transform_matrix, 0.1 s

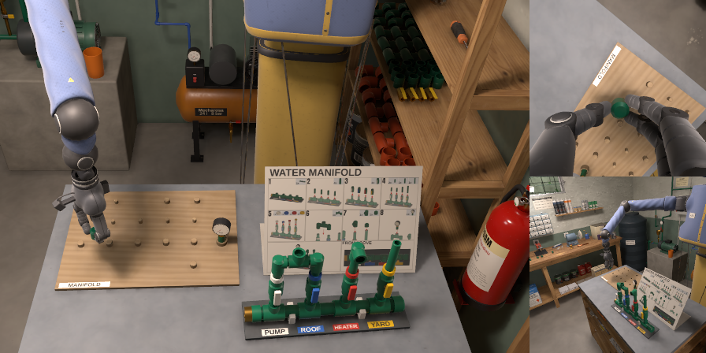R 789 -499 967, -2 -2 -100, -77 -64 3, 19, tips 0 -21 176, 15 21 178, -15 21 177. Base. Camera 1747 -44 2092, -73 -3 -68, -8 100 5
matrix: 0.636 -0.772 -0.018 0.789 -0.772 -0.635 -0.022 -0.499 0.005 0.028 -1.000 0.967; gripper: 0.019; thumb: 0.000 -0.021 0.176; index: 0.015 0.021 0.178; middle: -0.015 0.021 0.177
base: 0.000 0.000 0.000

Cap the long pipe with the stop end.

matrix: 0.636 -0.771 -0.027 0.783 -0.772 -0.635 -0.020 -0.452 -0.001 0.034 -0.999 0.989; gripper: 0.004; thumb: 0.000 -0.015 0.174; index: 0.015 0.014 0.176; middle: -0.015 0.016 0.176
